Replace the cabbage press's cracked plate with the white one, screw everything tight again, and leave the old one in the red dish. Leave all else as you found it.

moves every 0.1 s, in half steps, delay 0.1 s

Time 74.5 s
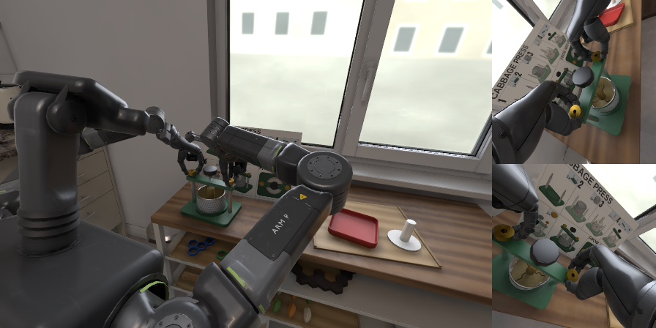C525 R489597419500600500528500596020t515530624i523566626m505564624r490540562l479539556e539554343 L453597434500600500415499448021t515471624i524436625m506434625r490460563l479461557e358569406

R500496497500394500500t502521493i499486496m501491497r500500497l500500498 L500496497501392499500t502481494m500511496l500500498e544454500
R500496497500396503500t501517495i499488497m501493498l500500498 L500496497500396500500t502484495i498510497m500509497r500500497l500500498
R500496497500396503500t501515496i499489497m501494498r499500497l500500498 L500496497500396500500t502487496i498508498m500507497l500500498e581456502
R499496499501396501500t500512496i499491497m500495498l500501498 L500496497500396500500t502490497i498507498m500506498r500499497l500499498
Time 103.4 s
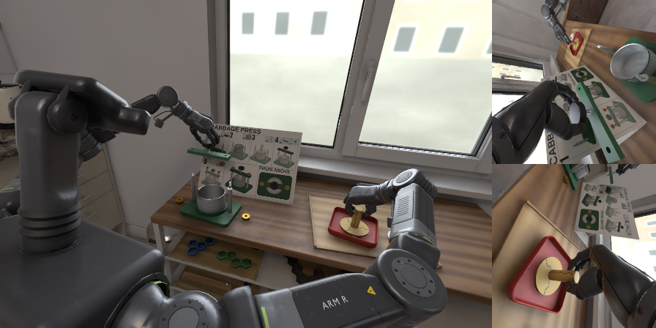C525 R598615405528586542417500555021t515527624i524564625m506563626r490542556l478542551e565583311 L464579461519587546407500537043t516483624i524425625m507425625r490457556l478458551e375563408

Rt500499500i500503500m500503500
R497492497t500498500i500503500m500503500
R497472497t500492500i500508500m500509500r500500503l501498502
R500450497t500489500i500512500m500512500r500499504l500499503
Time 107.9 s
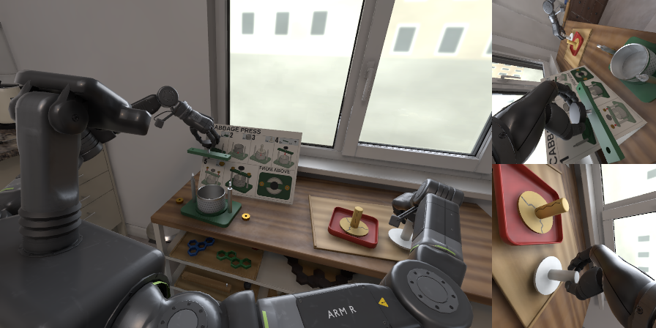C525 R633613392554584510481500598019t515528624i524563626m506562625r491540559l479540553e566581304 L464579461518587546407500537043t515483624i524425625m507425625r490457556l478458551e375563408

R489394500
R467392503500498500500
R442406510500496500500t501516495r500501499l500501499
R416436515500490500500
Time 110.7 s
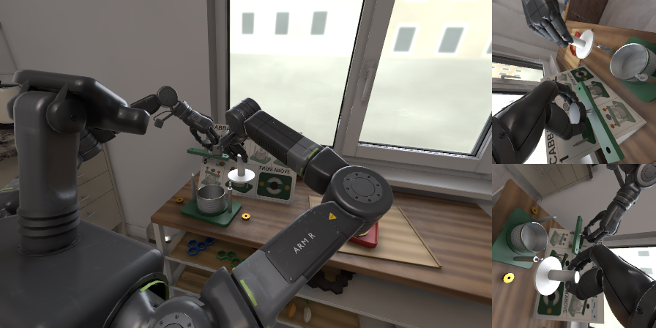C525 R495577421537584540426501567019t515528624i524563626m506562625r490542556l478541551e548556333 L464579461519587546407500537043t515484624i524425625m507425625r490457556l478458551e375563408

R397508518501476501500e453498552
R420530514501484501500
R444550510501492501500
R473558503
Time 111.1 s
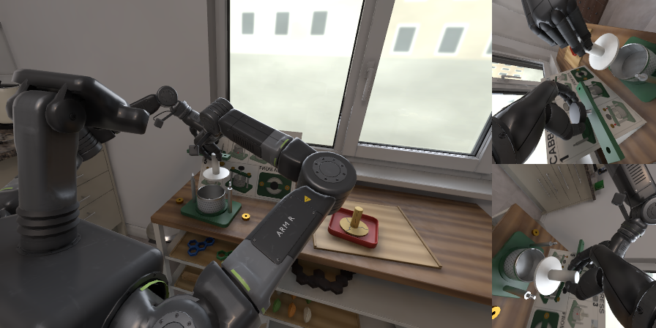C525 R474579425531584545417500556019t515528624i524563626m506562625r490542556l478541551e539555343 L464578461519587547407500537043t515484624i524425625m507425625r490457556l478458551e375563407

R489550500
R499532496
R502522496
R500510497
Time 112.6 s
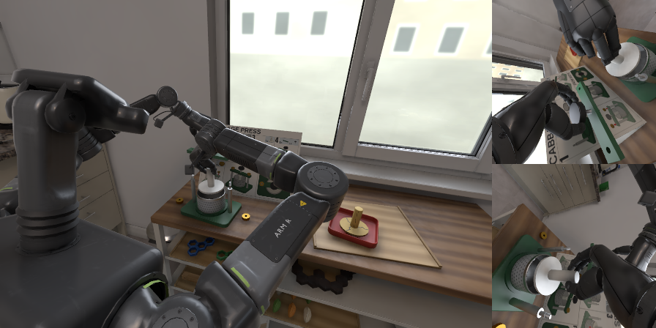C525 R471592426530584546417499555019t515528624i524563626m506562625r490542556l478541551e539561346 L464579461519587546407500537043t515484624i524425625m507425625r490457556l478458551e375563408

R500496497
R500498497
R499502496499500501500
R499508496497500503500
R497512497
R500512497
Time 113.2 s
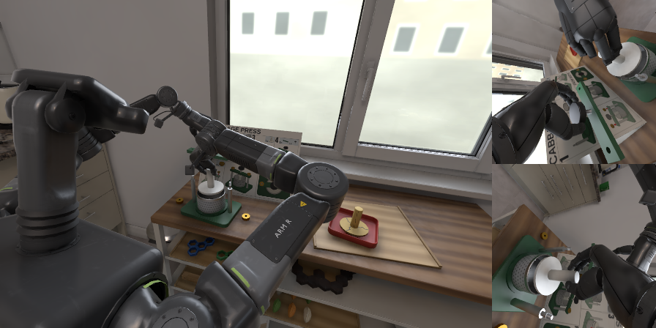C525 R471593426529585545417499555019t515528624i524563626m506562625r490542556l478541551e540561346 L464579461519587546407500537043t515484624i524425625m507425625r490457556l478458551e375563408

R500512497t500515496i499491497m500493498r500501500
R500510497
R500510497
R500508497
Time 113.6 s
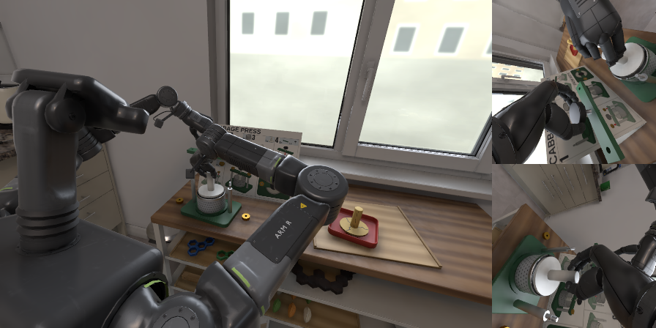C525 R471596426529585545417499555019t514528624i524562625m506562626r490543556l478541551e540563346 L464579461519587546407500537043t515484624i524425625m507425625r490457556l478458551e375563408

hold
hold
hold
R499520496e501506501
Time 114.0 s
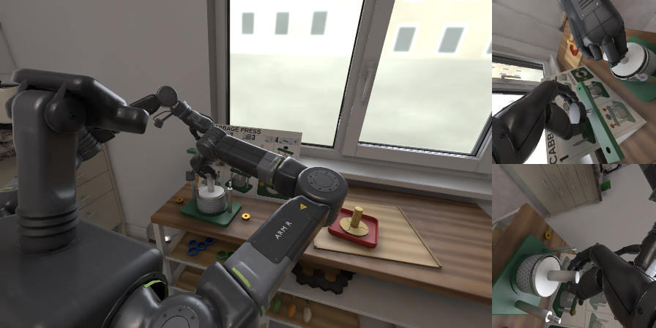C525 R471597426529585545417499555019t513528624i524562625m506563626r490543556l478541551e540564346 L464579461519587546407500537043t515484624i524425625m507425625r490457556l478458551e375563408

R500542497t503515496m500492496e503516503
R502558496
R503562494t508514497i498493498m499490496
R503552494
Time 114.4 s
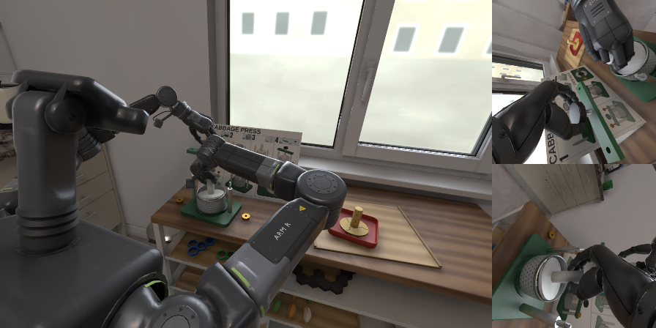C525 R470605426529585544417500555019t512529624i524562625m507563626r490543556l478541551e540566347 L463579461519587546407500537043t515484624i524425625m507425625r490457556l478458551e375563408

R500528497
R499516496t501516495m500493497
R499510496
R500504497
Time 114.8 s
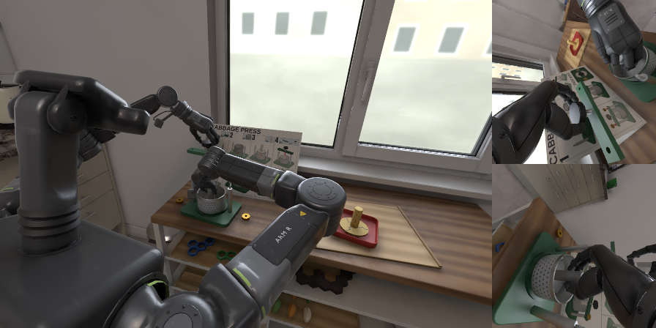C525 R471612426529585545417499555019t516528624i523562625m505561625r490543556l478541551e541570347 L464579461519587546407500537043t515484624i524425625m507425625r490457556l478458551e375563408

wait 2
R499498499
hold
Rt500508499i500496499m500497499
R500496497t501500500i500500501m500499500
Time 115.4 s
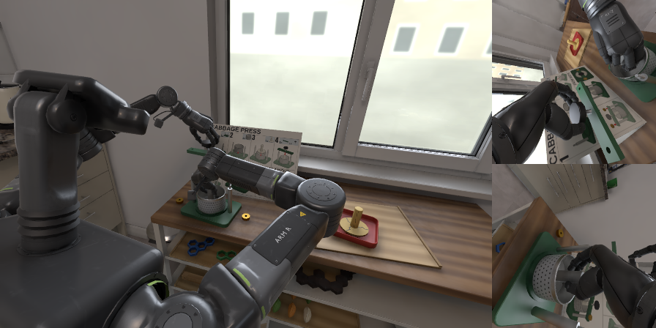C525 R471613426529585544417499555019t515528624i523562625m506562625r490543556l478541551e541571347 L464579461519587546407500537043t515484624i524425625m507425625r490457556l478458551e375563408

R500494497t500499500i500501500m500501500
Rt500499500i499502500m500502500
Rt500499499i500502499m500502499
R500496497t500498500i500503500m500503500
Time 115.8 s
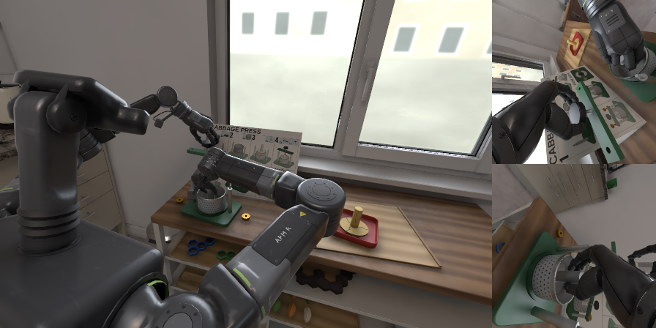C525 R470612426529585545417499555023t516526625i524564626m506563626r490543556l478541551e541571347 L464579461519587546407500537043t515484624i524425625m507425625r490457556l478458551e375563408

R499482496t500492500i500509500m500509500r500499502l500500502
R499458493i500510500m500511500r500498506l500499503
R498428489t500495500r500499505l501498506e496460493
R501404483e495446488
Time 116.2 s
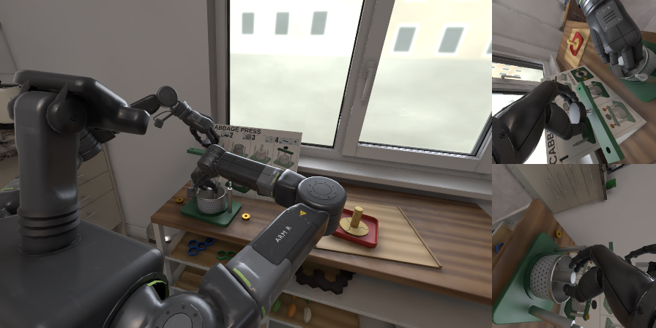C525 R470609426529585544417499555038t516519625i523572626m506572625r490542559l478541553e541569347 L464579461519587546407500537043t515484624i524425625m507425625r490457556l478458551e375563408

R511396471m501501500r500500502l500500503
R532408452r500500502l500500502
R555428439l500500502 L502496490
R574452430r500500502 L505496476
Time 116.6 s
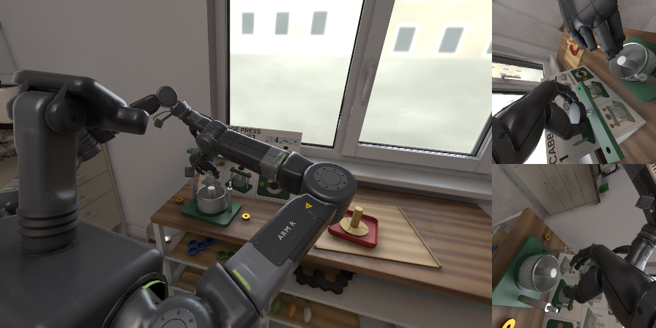C525 R473590420529585545417499555043t515518624i524575625m506576625r490541563l478540558e543559342 L463579461519587546407500537043t515484624i524425625m507425625r490457556l478458551e375563408

R588468430499496499500 L509496459
R597472438497488500500e560518412 L511496444
R600474449496482501500r500499501 L513496431
R598472459496482501500 L513496423e478486493
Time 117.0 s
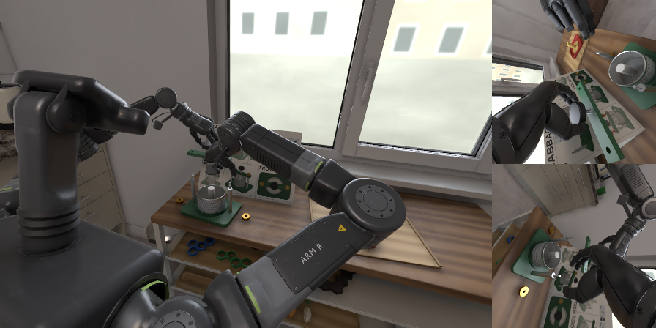C525 R490582407527585545415500552043t515518624i524575625m507576625r490541565l479540559e555560326 L465579454519586547407500537043t515484624i524425625m507426625r490457556l478458551e372563407

R588478468497484500500r500499501 L515496421
R575480478497486500500 L512496427
R557484483497488500500 L511496435
R543488488497490500500 L509496445
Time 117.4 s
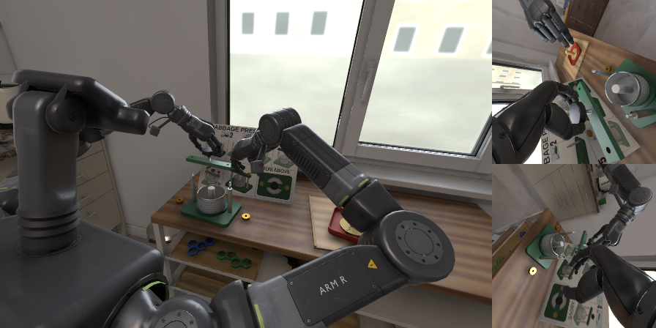C525 R508577400521586547409500541043t515518624i524575625m507576625r490540566l479540559e562565313 L468579439518586547407500537043t515484624i524425625m507426625r490457556l478458551e368560406

R527490488 L508496452
R512494495500498500500 L504496461
L503496470
L502496479
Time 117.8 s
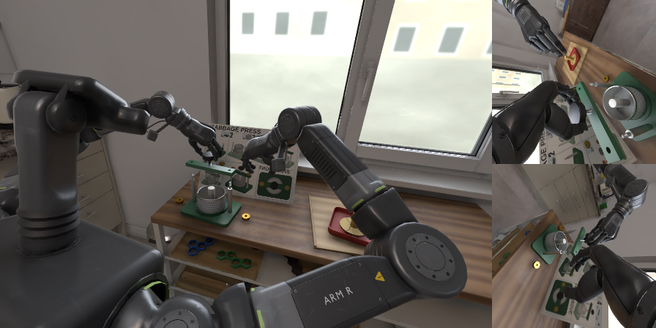C525 R514576398519586547407500537043t515518624i524575625m507576625r490540566l479540559e563567310 L470579430518586547407500537043t515484624i524425625m507426625r490457556l478458551e367559405

L502496485
L501496486
L499498490
L497502494
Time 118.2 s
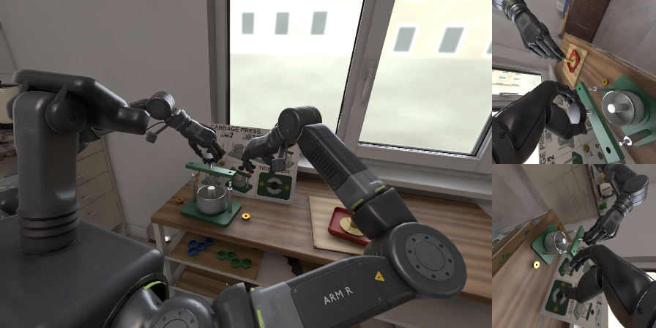C525 R514576399519586547407500537043t515518624i524575625m507576625r490540566l479540559e563567310 L471579426518587546407500537043t515484624i524425625m507426625r490457556l478458551e367559405

L497506497
L499508499
L499506499
hold
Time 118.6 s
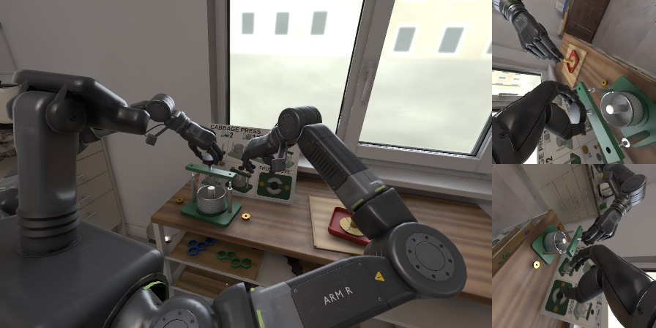C525 R514576399519586547407500537043t515518624i524575625m507576625r490540566l479540559e563567310 L471581426519587547407500537043t515484624i524425625m507426625r490457556l478458551e367559405

L497500497
hold
hold
hold
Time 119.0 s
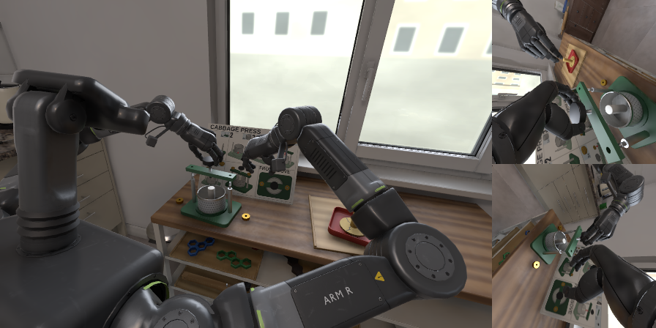C525 R514576399519586547407500537043t515518624i524575625m507576625r490540566l479540559e563567310 L471582426519587547407500537043t515484624i524425625m507426625r490457556l478458551e367560406

hold
hold
R496498498 L496498498
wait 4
L499498499499500501500
L499502499497500503500e504494499
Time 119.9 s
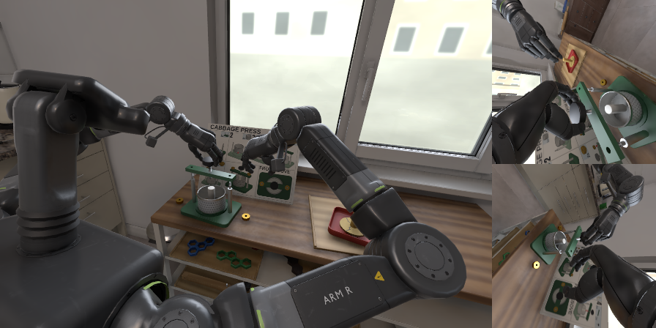C525 R514576399519586547407500537043t515518624i524575625m507576625r490540566l479540559e563567310 L471582426519587547407500537043t515484624i524425625m507426625r490457556l478458551e367560406

L499506499
L499506499
L497506500
L497504500
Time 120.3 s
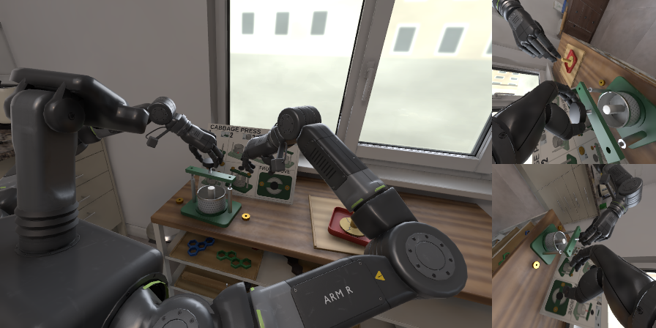C525 R514576399519586547407500537043t515518624i524575625m507576625r490540566l479540559e563567310 L471584426517587545407499537043t515484624i524425625m507426625r490457556l478458551e367560405

L496502498
L496500496
L497498494
L499500496
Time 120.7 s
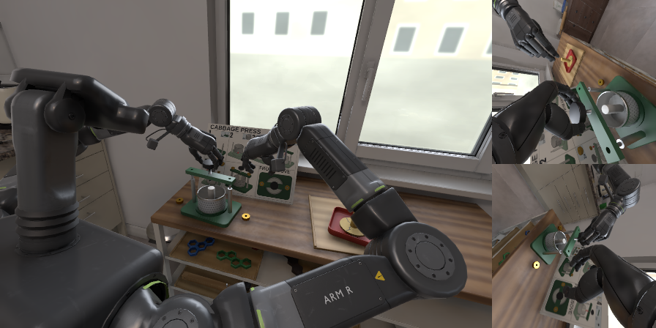C525 R514576399519586547407500537043t515518624i524575625m507576625r490540566l479540559e563567310 L471585426517587545407499537043t515483624i524425625m507425625r490457556l478458551e366560406

L500500500
hold
L499500499
L497504497
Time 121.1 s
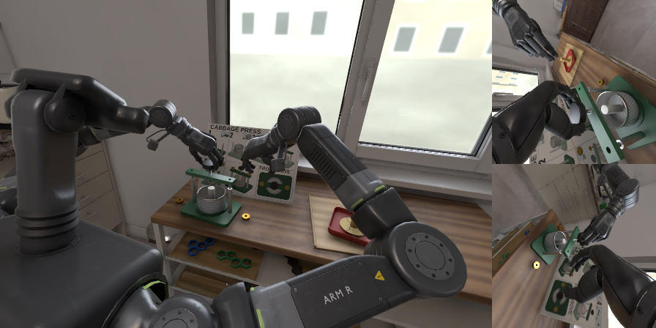C525 R514576399519586547407500537043t515518624i524575625m507576625r490540566l479540559e563567310 L471585426517587545407499537043t515484624i524425625m507426625r490457556l478458551e367561406

L497508497
L497506500
L496504498
hold
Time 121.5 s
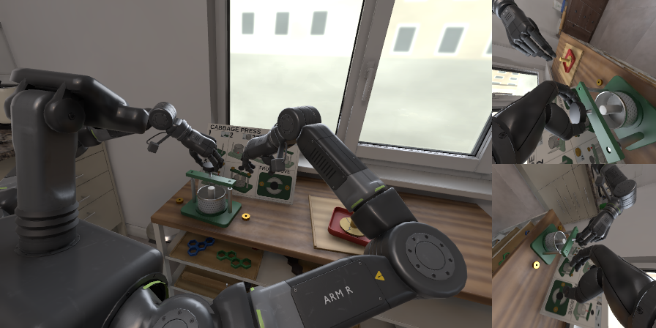C525 R514576399519586547407500537043t515518624i524575625m507576625r490540566l479540559e563567310 L471587426517587545407499537043t515484624i524425625m507426625r490457556l478458551e366561406

L496498496
L497500497
L500500497
hold
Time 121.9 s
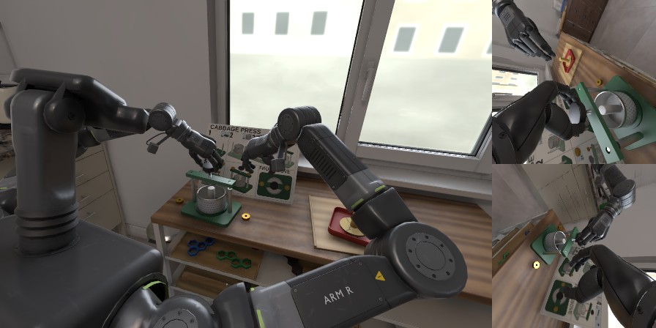C525 R514576399519586547407500537043t515518624i524575625m507576625r490540566l479540559e563567310 L471588426518587546407499537043t515484624i524425625m507426625r490457556l478458551e366562406

L500502500
L499498499
hold
hold
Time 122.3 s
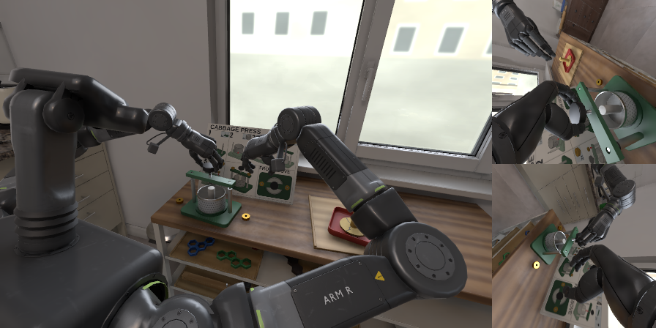C525 R514576399519586547407500537043t515518624i524575625m507576625r490540566l479540559e563567310 L471588426517587545407499537043t515484624i524425625m507426625r490457556l478458551e366562406

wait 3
L500500497
L500500500
L501502501
L499496501
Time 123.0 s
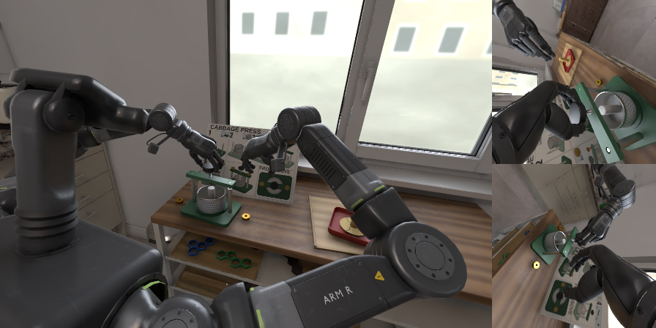C525 R514576399519586547407500537043t515518624i524575625m507576625r490540566l479540559e563567310 L471588426517588545407499537043t515484624i524425625m507426625r490457556l478458551e366562406

L494494497
hold
L496496496
L499496496
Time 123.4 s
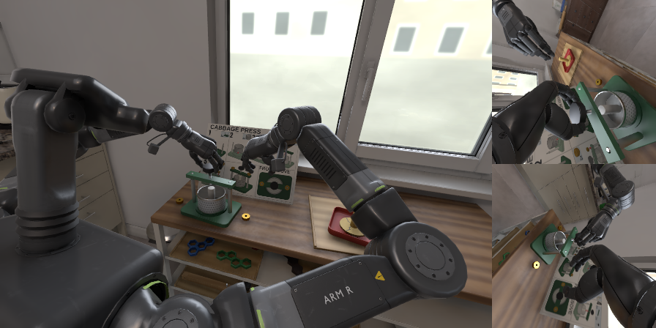C525 R514576399519586547407500537043t515518624i524575625m507576625r490540566l479540559e563567310 L471588426517587545407499537043t516484624i524425625m507426625r490457556l478458551e366562406

L502496496
L503496497
L501496499
L499496501
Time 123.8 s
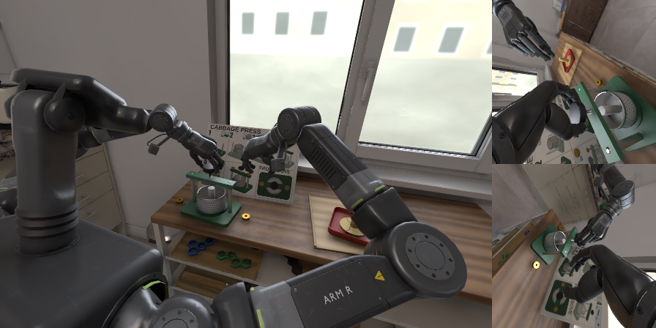C525 R514576399519586547407500537043t515518624i524575625m507576625r490540566l479540559e563567310 L471588426517587545407499537043t515484624i524426625m507426625r490457556l478458551e367562406

hold
L497500500
L496502496
L496504496
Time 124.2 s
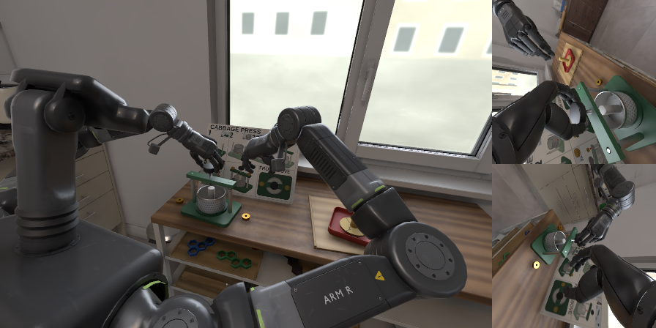C525 R514576399519586547407500537043t515518624i524575625m507576625r490540566l479540559e563567310 L471589426517587545407499537043t516484624i524425625m507426625r490457556l478458551e367562406

L497504497
L499504499
L499504499
L499504499
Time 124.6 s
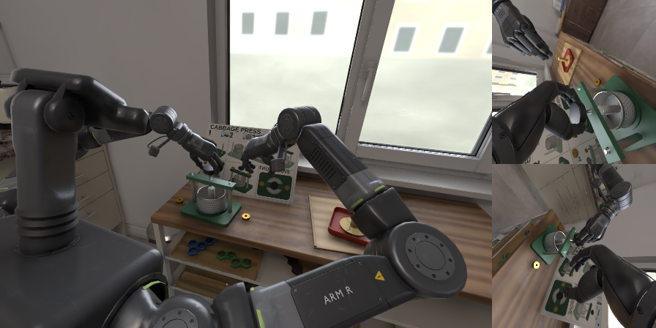C525 R514576399519586547407500537043t515518624i524575625m507576625r490540566l479540559e563567310 L471590426517587545407499537043t516484624i524425625m507426625r490457556l478458551e366563406

L497504497
L496502498
hold
hold
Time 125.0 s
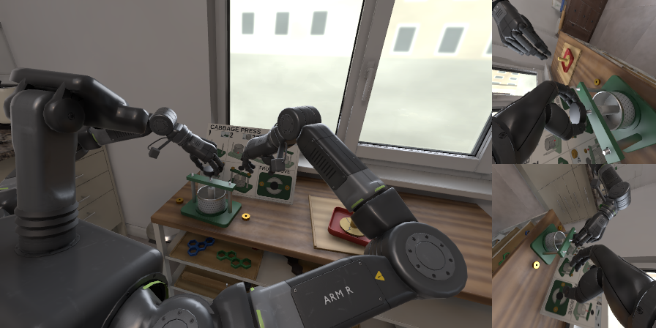C525 R514576399519586547407500537043t515518624i524575625m507576625r490540566l479540559e563567310 L471591426518587546407499537043t515484624i524425625m507426625r490457556l478458551e366564406

Lt502472494i498514497m499513496
Lt500492499i499504499m500504499
L497500500t500501500i500499500m500499500
Lt500501500i500499500m500499500
Lt500501500i500498500m500499500
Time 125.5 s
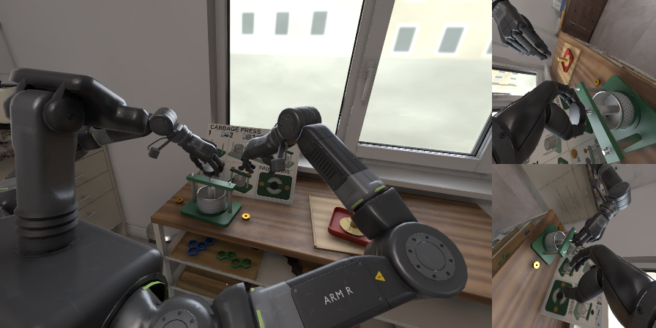C525 R514576399519586547407500537043t515518624i524575625m507576625r490540566l479540559e563567310 L471591426517587545407499537047t515486625i524424625m507424626r490457556l478458551e366564406

L497494500t500502500i500498500m500498500
L493472495t501506500i500494500m500494500r500501502l500501501
L486448491500498500500t500504500i500494500m500494500r500502504l500502504
R497504500499506501500 L474444486499490499500t500501500i500497500m500497500r500501503l501503504
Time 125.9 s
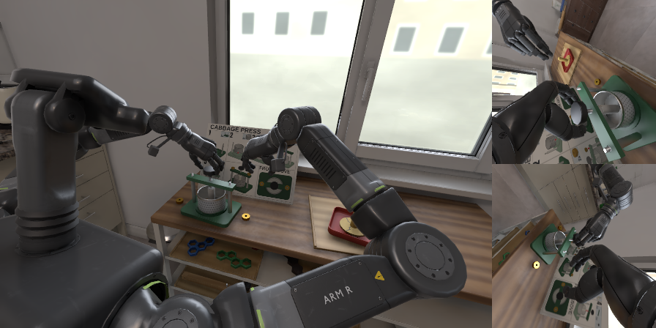C525 R514576399519586547407500537043t515518624i524575625m507576625r490540566l479540559e563567310 L471588425517587545407499537055t515490625i524419625m507419626r490458557l478459552e366563406

R496512504497514506500 L464458481494480497500t500498500i500501500r500501506l501501505e471474486
R495520510494522508500 L464474481492470494500m499501500e470476485
R494524514494526511500 L468486483489464494500r500501504l500500503e471480486
R492526512494528511500 L467490484489462494500t500499500e471484486
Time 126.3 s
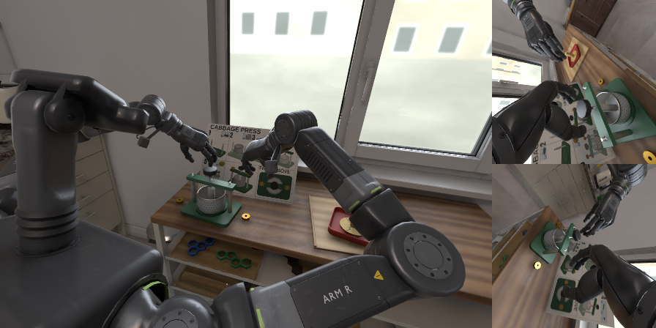C525 R514579400520588542412497547043t515518624i524575625m507576625r490540566l479540559e563567310 L464581422513589544402503522055t515489625i524418625m506418626r490459563l479460557e361558404

R494530514492528512500 L461496481489462494500r500500502l500500502e470486485
R494528514492528512500 L457496480489462494500
R494528514492530512500 L453496478489462494500
R494528514493530510500 L451496477489462494500
